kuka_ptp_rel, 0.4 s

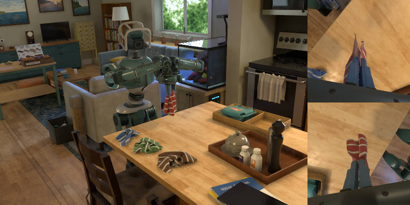R joints 102 19 -82 81 106 -99 -59, 473 -38 236, -7 11 -99, -83 -56 0, 4. L joints 94 25 -73 104 95 -100 24, 419 41 213, 8 -12 -99, 83 56 0, 4. Torso joints 457. Base. Camera 1977 -1176 843, -78 53 -33, 57 82 -5

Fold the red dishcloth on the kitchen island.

R: PTP_REL {A1 2.04, A2 2.59, A3 -0.96, A4 4.24, A5 1.66, A6 1.96, A7 14.08}
R: GRIP(4.1)
L: PTP_REL {A1 -0.29, A2 0.38, A3 1.55, A4 -3.24, A5 1.28, A6 -0.86, A7 -16.33}
L: GRIP(0.7)
SET_torso({t1 -1.0})
